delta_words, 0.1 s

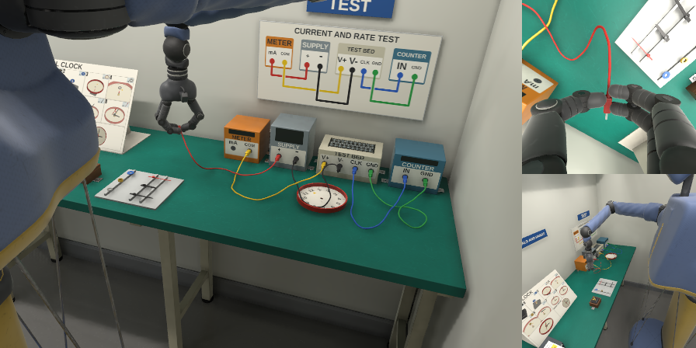R -240 524 1245, -3 100 5, -94 -1 -35, 3, tips 0 -15 158, 15 8 160, -15 12 160. Base. Camera 660, 2 47 88, 100 -4 0

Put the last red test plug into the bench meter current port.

R right 51 down 5 near 16 cw 15 tipright 2 close 3t500520487i500484490m500482490 B500500500
